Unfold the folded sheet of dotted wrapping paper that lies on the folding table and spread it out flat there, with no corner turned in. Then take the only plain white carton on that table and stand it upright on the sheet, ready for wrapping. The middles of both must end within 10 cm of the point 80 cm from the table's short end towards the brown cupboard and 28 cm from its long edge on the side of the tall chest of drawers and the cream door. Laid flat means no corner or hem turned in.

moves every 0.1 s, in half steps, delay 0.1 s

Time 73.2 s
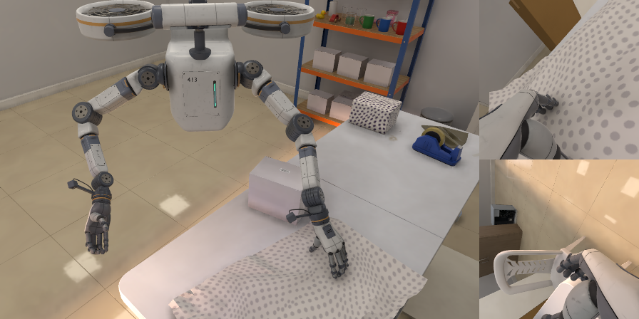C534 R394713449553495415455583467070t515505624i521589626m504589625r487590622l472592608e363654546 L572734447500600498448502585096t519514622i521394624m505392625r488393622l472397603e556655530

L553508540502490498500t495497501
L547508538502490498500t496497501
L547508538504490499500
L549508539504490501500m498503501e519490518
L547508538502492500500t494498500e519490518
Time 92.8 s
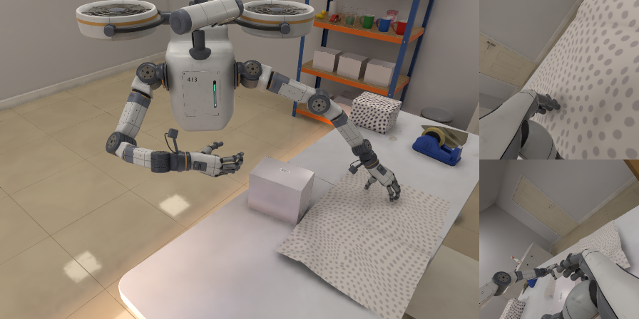C534 R494657493563507578577512437070t515505624i521589625m504589625r487590622l472592608e399669517 L647736535516597516425502566096t515511623i521401626m504394625r487393622l472397603e576643558

hold
Li501500500
hold
Lt501500500
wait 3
Li500501500
hold
hold
Lt501500499
Li500502500
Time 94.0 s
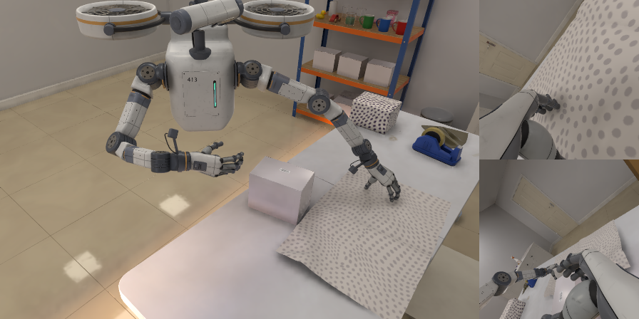C534 R494657493563507578577512437070t515505624i521589625m504589625r487590622l472592608e399669517 L647736535516597516425502566096t515512623i521401626m504394625r487393622l472397603e576643558

Li500503501
Lt500500501i500504501
hold
Lt499500501
Li500503501
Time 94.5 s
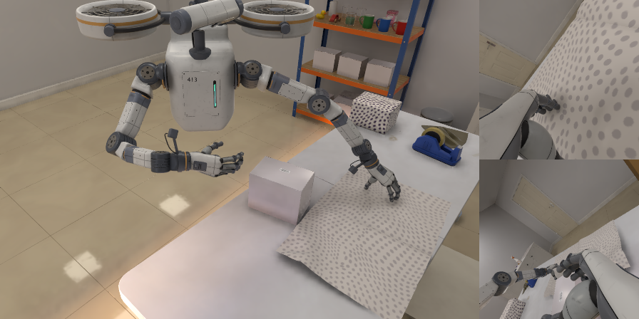C534 R494657493563507578577512437070t515505624i521589625m504589625r487590622l472592608e399669517 L647736535516597515425502566096t515513623i520403626m504394625r487393622l472397603e576643558

Li501504501
Li501503501
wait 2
Li501502500
hold
Li500501500
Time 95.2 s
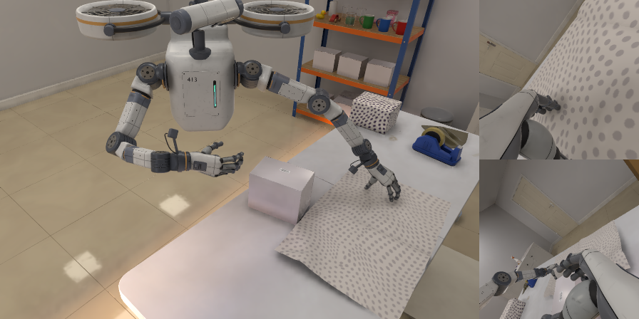C534 R494657493563507578577512437070t515505624i521589625m504589625r487590622l472592608e399669517 L647736535516597515425502566096t515513623i521403626m504394625r487393622l472397603e576643558

hold
Li500502501
Le502502509
L497504502
L493508510i501501500
L488508514
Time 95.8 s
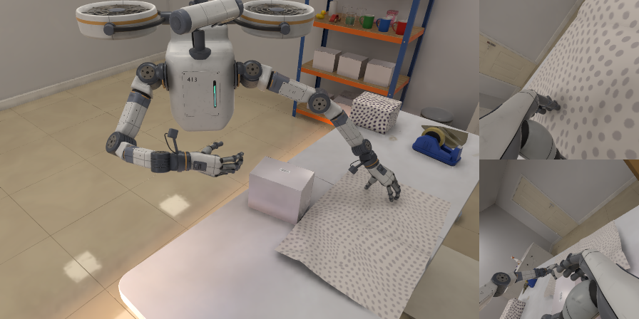C534 R494657493563507578577512437070t515505624i521589625m504589625r487590622l472592608e399669517 L646736535516597515425503566096t515512623i520403627m504394625r487393622l472397603e576642561

L483508517502500503500i501501500e506490532
L483506515i501501500e506492535
L487492509503500500500t501501500i501501500e507482537
L492472506e508462534
L494452502500500500500i500499500e510448530
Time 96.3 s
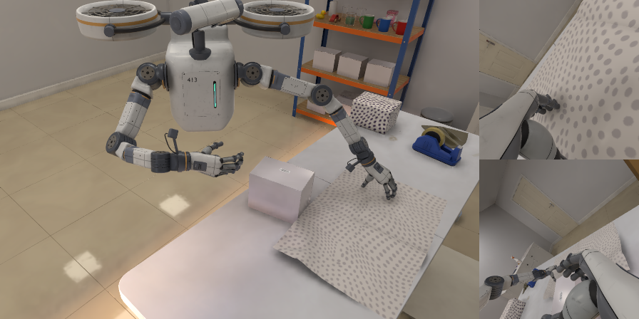C534 R495657493563507578577513437070t515505624i521589625m504589625r487590622l472592608e399669517 L643734538515597516425501566096t515513623i521402626m504394625r487393622l472397603e578637570

L490444503500502503500i500494499
L475446506496506508500i500493498
L458452514493508515500i500495498
Re498500501 L443458520493512520500i500497499e499422513
L428458520492516526500e496420501
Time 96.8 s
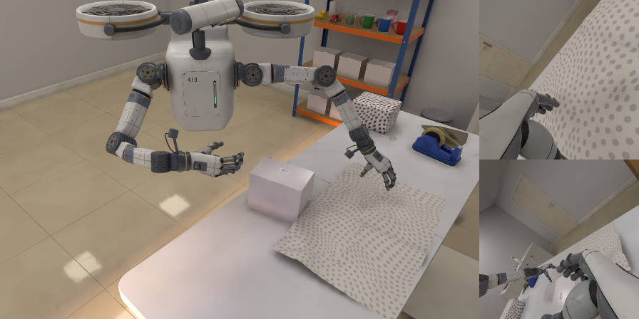C534 R494657493563507578577513437070t515505624i521589625m504589625r487590622l472592608e399669517 L637721540509599513428498569096t515512623i521396624m504394625r487393622l472397603e580619576

R502500506500498500500 L417460522490516530500e491420492
R507500517500494500500 L411460524489516533500e488430491
R511500529500490500500 L411464528489514533500
R512500533500488500500 L411466531489512535500
R512500533500488500500 L411468531488510534500
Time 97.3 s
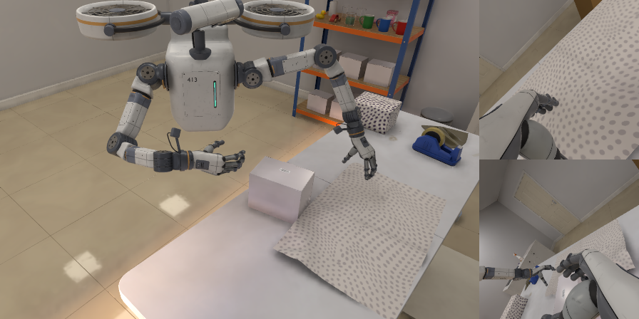C534 R496657497559506580579512440070t515505624i521589625m504589625r487590622l472592608e400669517 L617711546487599505439488578096t515513623i521394624m504394625r487393622l472397603e577604575

R512502533500488500500 L413470530488510534500e490468490
R512500533500488500500 L413468527488508534500e491474482
R514500532500488500500 L416468527486506535500e493482480
R514500532500486500500 L415466526486504535500e495488484
R512500533500488500500 L421464524485504533500e497492482
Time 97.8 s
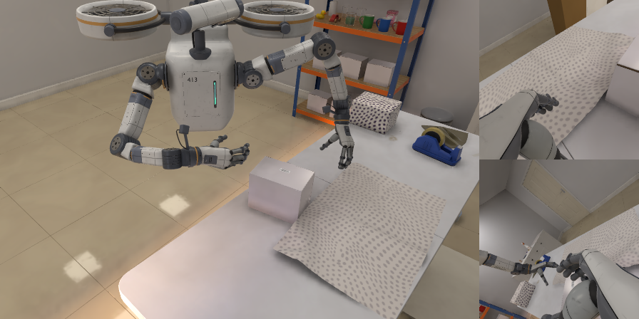C534 R499657507549506587586512451070t515505624i521589625m504589625r487590622l472592608e403670516 L590701554455589494451481585096t515513623i521394624m504394625r487393622l472397603e574594572

R512500533500488500500 L424462521485502533500e499496488
R513500535500488500500 L425458520483500535500e499498496
R510500527500490500500 L427456519483498535500e501500494
R505500514 L432458515485496533500
L438458511484496532500
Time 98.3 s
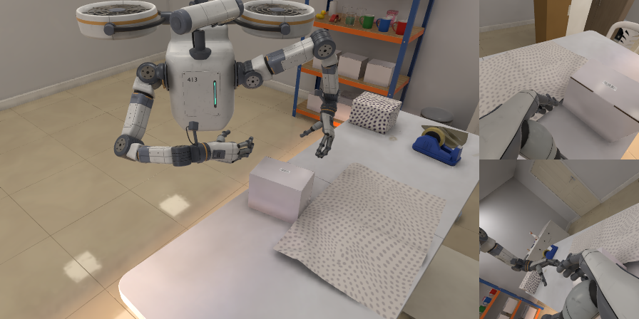C534 R502657515539506592591513460070t515505624i521589625m504589625r487590622l472592608e406671516 L569689559431570482457480588096t515513623i521394624m504394625r487393622l472397603e574593569

R500500500 L444458509482494530500
L446456507481492531500
L451450504481492531500
L457446502483492530500
L463444500481490529500
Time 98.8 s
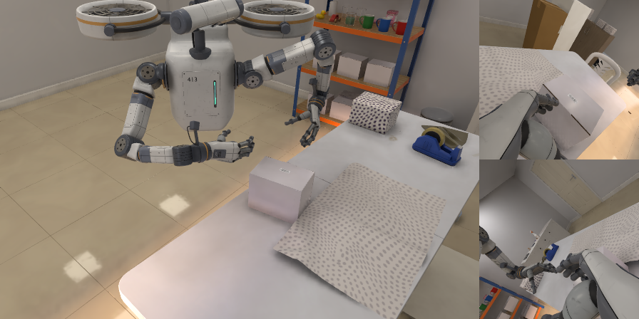C534 R502657515540506592591513460070t515505624i521589625m504589625r487590622l472592608e406671516 L554675560416544467456482588096t515513623i521394624m504394625r487393622l472397603e574594571

L468444496480488527500e502506496
L471444494480486527500
L475444493480484527500
L480444493479484525500
L485456493483488520500
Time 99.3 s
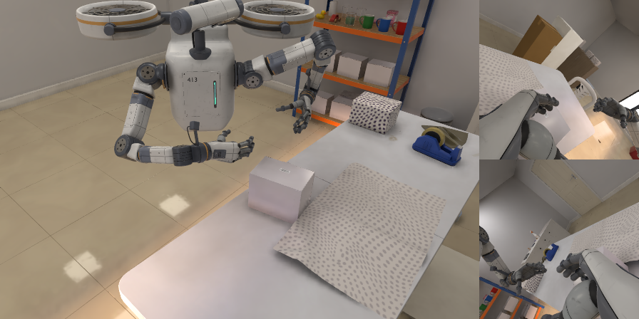C534 R502657515540506592591513460070t515505624i521589625m504589625r487590622l472592608e406671516 L546658558415516451449487585096t515513623i521394624m504394625r487393622l472397603e574595571

L492478496491494512500
hold
hold
hold
Lt514491503i500494498m500498500
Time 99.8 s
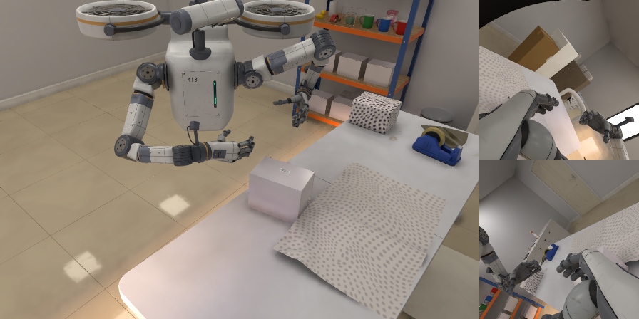C534 R502657515540506592591513460070t515505624i521589625m504589625r487590622l472592608e406671516 L545653558416506446446488583096t515513623i521394624m504394625r487393622l472397603e574595572

Lt545464498i502482491m501489498r499494498l499497498
Lt559434482i503474485m501469490r498481491l496492495
Lt542414461i505472478m501465485r497474486l491485488
Lt502418453m500468481r496472481l490485487
Lt481446468m500485489r497486490l492486485
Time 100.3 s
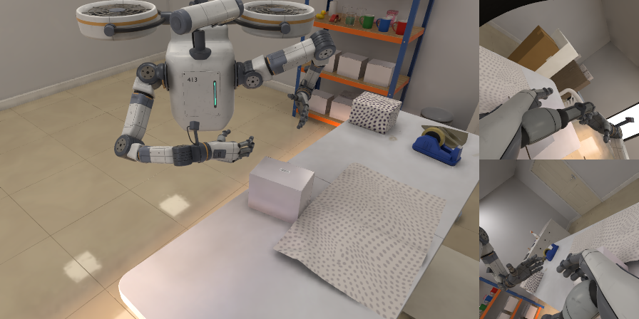C534 R502657515540506592591513460070t515505624i521589625m504589625r487590622l472592608e406671516 L545653558416507446446488583049t578423590i526364605m504356611r484366608l465385595e574595572

Li501494494m500492492r498490491l495492491
Lt489492497i500495495m500496496r499494494
Lt494497499l499498497
Rt513507501i500508499m500503500 Lt496498499i500497496
Rt541528496i502522494m500514500r499509499l499502499 Li500497496
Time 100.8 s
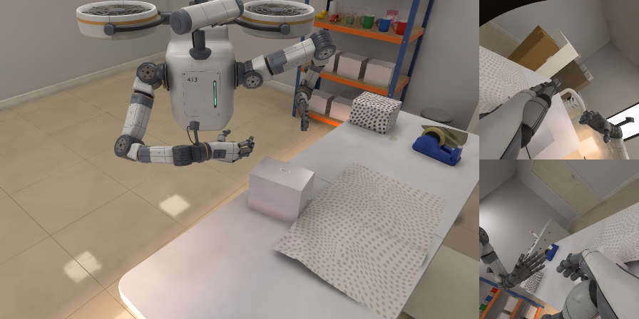C534 R502657515540506592591513460070t517506625i521591625m504590625r487590622l472592608e406671516 L545653558416507446446488583030t556397575i526358598m504346602r482355598l461379588e574595572

Rt555553481i504543481m500541494r498520497l496510496 Li500498498
Rt542572462i505543476m500552484r496541487l491522487 Li500500499m500500499
Rt502574454i503526482m501541481r496543479l489528480 Li500501501
Rt485550466i502509491r497531481l492522481 Lm500500499
Rt486522484i501504495m500510491 Lm500500501
